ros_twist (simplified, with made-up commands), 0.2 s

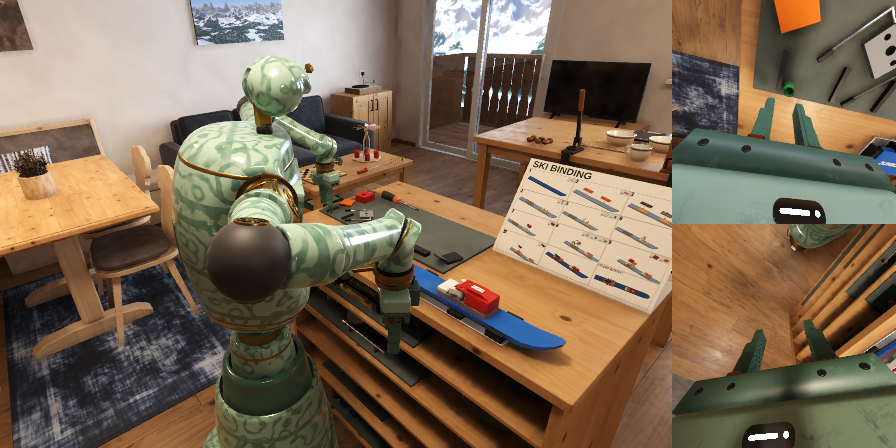R 282 -371 129, 0 0 -100, 17 98 0, 54. L 262 458 59, -1 0 -100, 50 -86 0, 27. Base. Camera 112 -943 653, 12 89 -44, 99 -15 -4

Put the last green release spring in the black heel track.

right_twist: {linear: {x: 0.000, y: 0.000, z: 0.000}, angular: {x: 0.00, y: 0.00, z: 0.00}}
right_gripper: {position: 0.054}
left_twist: {linear: {x: 0.048, y: 0.017, z: -0.026}, angular: {x: 0.00, y: 0.00, z: 0.00}}
left_gripper: {position: 0.027}
cmd_vel: {linear: {x: 0.000, y: 0.000}, angular: {z: 0.00}}
